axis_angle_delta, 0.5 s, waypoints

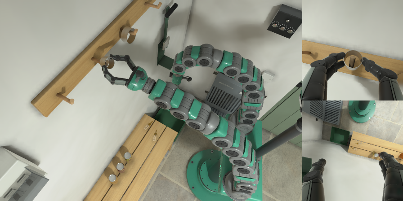R 559 -214 701, 0 0 -100, 0 100 0, 126, tips 0 -75 146, 12 74 147, -12 74 147. L 808 79 1215, 94 -17 29, -22 -96 16, 36, tips 0 28 145, 12 -25 147, -12 -26 146. Camera 553 539 1864, 10 -47 -88, -97 -23 2

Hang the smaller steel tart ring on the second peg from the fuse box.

right position: 0.0 0.0 0.0
left position: 2.0 -0.6 -1.2; rotation: -0.33 -0.95 0.00 9.0; gripper: 2.2; thumb: 0.0 -0.6 -0.1; index: 0.0 0.6 -0.1; middle: 0.0 0.4 -0.1
